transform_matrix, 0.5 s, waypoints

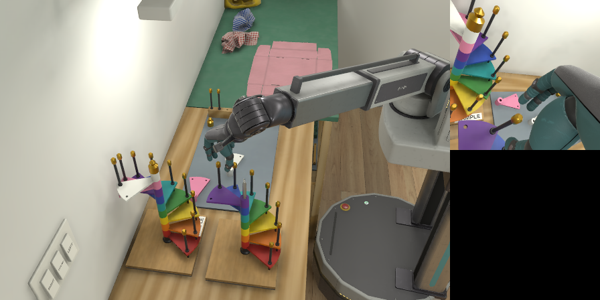R 575 555 1144, -1 2 -100, 82 -57 -2, 48, tips 15 16 122, 24 79 123, 6 79 123, -9 31 78, -18 32 70. Base. Camera 290 1380 1966, 23 -71 -67, -96 -27 -4
matrix: 0.573 0.820 -0.014 0.575 0.820 -0.572 0.023 0.555 0.011 -0.024 -1.000 1.144; gripper: 0.048; thumb: 0.015 0.016 0.122; index: 0.024 0.079 0.123; middle: 0.006 0.079 0.123; ring: -0.009 0.031 0.078; little: -0.018 0.032 0.070
base: 0.000 0.000 0.000

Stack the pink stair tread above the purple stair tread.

matrix: 0.432 0.900 0.053 0.595 0.888 -0.435 0.152 0.486 0.160 -0.019 -0.987 1.131; ring: -0.009 0.031 0.077; little: -0.018 0.032 0.071
